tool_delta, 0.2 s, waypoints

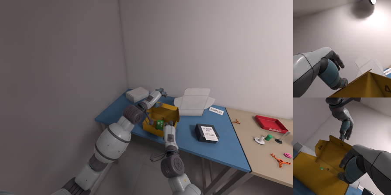R 144 561 473, 16 57 81, 10 -82 56, 16, tips 21 40 153, 30 76 155, 6 76 154. L 109 391 578, 56 54 63, -35 84 -41, 40, tips 21 -27 153, 30 -87 155, 6 -87 155. Base. Head 15 33. Camera 1547, 0 54 84, 100 0 0

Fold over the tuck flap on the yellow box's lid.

R500498502500500500507t500492501i500500500m500500500 L499537527512500500502t500501500i500500500m500500500 B500501500
